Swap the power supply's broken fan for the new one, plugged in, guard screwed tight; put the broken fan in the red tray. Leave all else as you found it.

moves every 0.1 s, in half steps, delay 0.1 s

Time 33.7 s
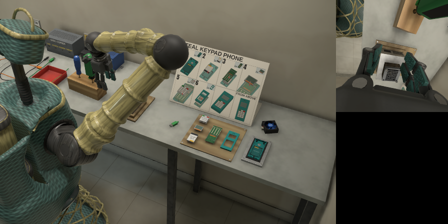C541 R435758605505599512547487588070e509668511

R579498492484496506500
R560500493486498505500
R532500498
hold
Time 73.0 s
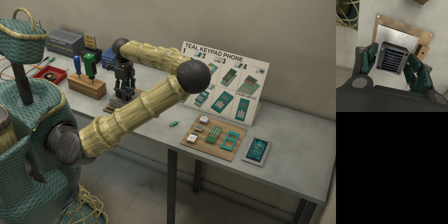C541 R451766604500600500545500590074e520681509

R463418521500502500500
R446428531500504500497
R437434537498504499500
R437436537500504500500
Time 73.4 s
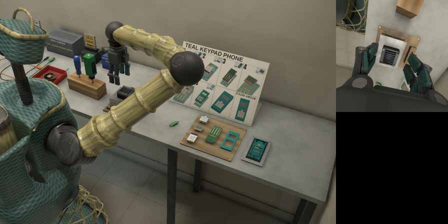C541 R443750608500600501546499589071e514674513

R437436537500504500500
R435440537500504500500
R429450543500504500500
R424464546500504500497
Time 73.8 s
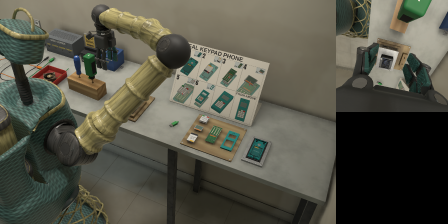C541 R429736616500600500549500587071e503664523

R419480547502504501500
R422492546502504501500
R434498539
R451500531499502502500
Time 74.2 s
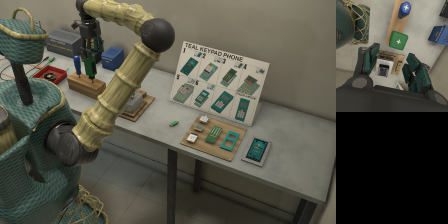C541 R410730628501600500551499586068e487657539

R475500516
R493500504
hold
hold
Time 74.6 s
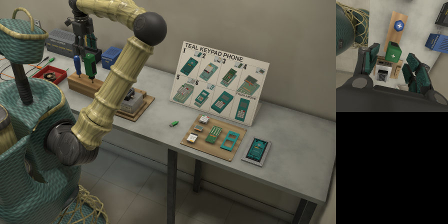C541 R405730631500600500552500585068e485657542

hold
hold
R502528501
R503558503500502500500
R503570505
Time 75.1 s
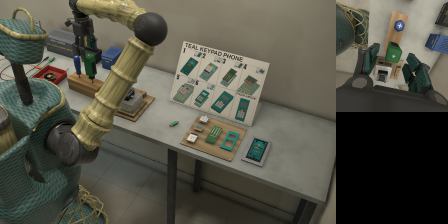C541 R406734631500600500552500585068e485658544

R500570500
R499564498
R500554500
R500530500
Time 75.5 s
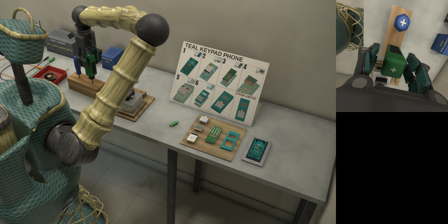C541 R406749631500600500553500585068e487661548

Re496496499
hold
R500500500502500501462
R499502502
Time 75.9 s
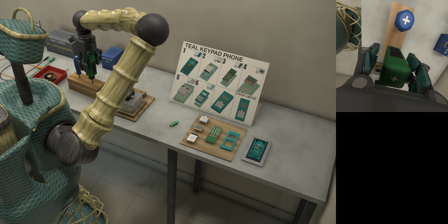C541 R406752631500600500553500585068e486661548

R500500500500500500500
R498498499
hold
hold
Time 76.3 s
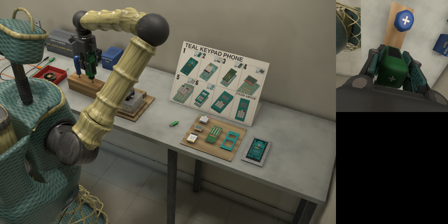C541 R406752631500600501553499585042e486661548

hold
hold
R500472500
R500442500
R500422500
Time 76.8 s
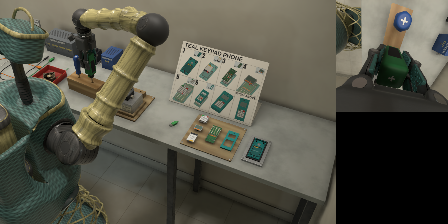C541 R406746631500600501553500585042e486660546

R500416500
R504416499
R512422495
R533440484
